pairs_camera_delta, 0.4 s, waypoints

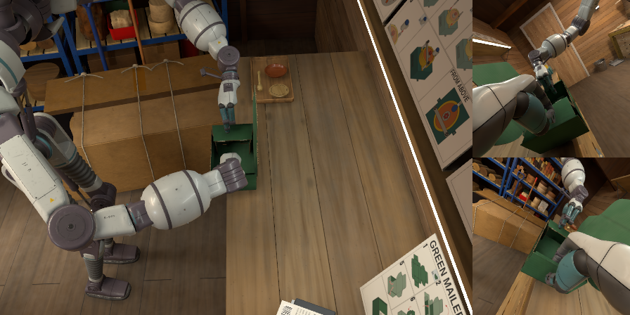R -16 79 1615, 8 55 83, 4 -84 55, 0, tips 22 46 152, 26 69 153, 9 56 78. L -29 -108 1739, 7 92 38, -4 -38 93, 0, tips 25 -59 144, 25 -71 151, 9 -55 86. Base. Camera 1278, -5 -68 -73

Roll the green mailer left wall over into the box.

R: position x=+0 y=+1 z=+4 rotation rx=+0.4 ry=+0.0 rz=+0.7 thumb thumb_x=+4 thumb_y=+30 thumb_z=-13 index index_x=+4 index_y=-25 index_z=-12 middle middle_x=+0 middle_y=-1 middle_z=+3 | L: position x=+1 y=+21 z=+16 rotation rx=+14.5 ry=-1.1 rz=+0.0 thumb thumb_x=-2 thumb_y=+10 thumb_z=+6 index index_x=+1 index_y=+5 index_z=+0 middle middle_x=+0 middle_y=+0 middle_z=-6 | base forward=+0 left=+0 turn_left=+0.0
